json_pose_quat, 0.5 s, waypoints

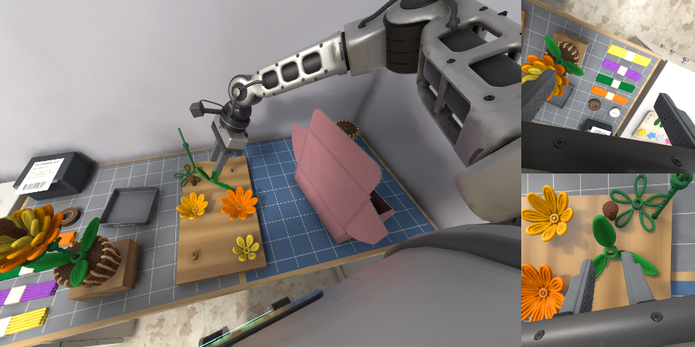R 483 -52 901, -1 48 -88, 100 2 0, 30. L 266 360 1156, 0 0 -100, 0 100 0, 110. Base. Head -22 52. Camera 110 -29 1300, 57 -24 -78, -38 -92 0
{"right": {"position": [0.483, -0.052, 0.901], "rotation": [0.178, -0.677, -0.693, -0.174], "gripper": 0.030}, "left": {"position": [0.266, 0.360, 1.156], "rotation": [0.000, 0.000, 1.000, 0.000], "gripper": 0.110}, "base": [0.000, 0.000, 0.000], "head": [-0.392, 0.902]}

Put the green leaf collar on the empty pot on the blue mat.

{"right": {"position": [0.483, -0.030, 0.854], "rotation": [0.182, -0.676, -0.692, -0.175], "gripper": 0.027}, "head": [-0.390, 0.901]}
